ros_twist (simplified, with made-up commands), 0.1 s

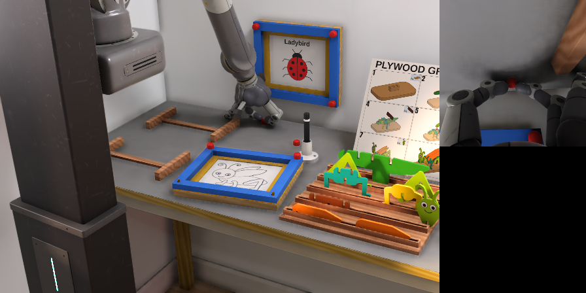R 784 83 12, 47 1 -88, 5 100 4, 12, tips 0 -20 158, 30 123 159, 0 15 160, -30 122 160. Base. Camera -881 -1006 826, 72 55 -41, 59 -81 -6

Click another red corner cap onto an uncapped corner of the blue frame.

twist: {linear: {x: 0.000, y: 0.000, z: 0.000}, angular: {x: 0.00, y: 0.00, z: 0.00}}
gripper: {position: 0.000}
thumb: {thumb_x: 0.000, thumb_y: 0.025, thumb_z: -0.005}
index: {index_x: 0.000, index_y: -0.046, index_z: 0.035}
middle: {middle_x: 0.000, middle_y: -0.033, middle_z: -0.014}
ring: {ring_x: 0.000, ring_y: -0.042, ring_z: 0.031}
cmd_vel: {linear: {x: 0.000, y: 0.000}, angular: {z: 0.00}}
